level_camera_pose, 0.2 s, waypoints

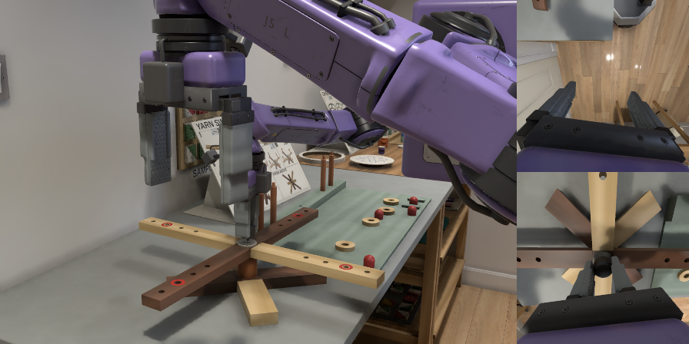R -21 365 1017, 0 100 0, 37 0 93, 32. L -62 136 515, 0 100 0, 78 0 -62, 94. Base. Camera 490, 0 24 97, 100 0 0
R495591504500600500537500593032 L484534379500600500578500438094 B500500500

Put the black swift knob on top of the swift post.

R495593504500600500555500584000
